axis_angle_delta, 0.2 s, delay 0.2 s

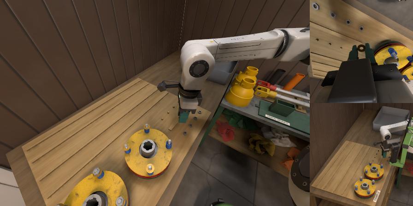R 586 -164 947, 0 -1 -100, -56 83 0, 24. Base. Camera 493 130 1302, 44 -56 -70, -79 -62 0

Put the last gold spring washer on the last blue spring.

position: -1.7 8.9 2.3; rotation: 0.97 0.08 0.21 0.2; gripper: 2.1
base: 0.0 0.0 0.0
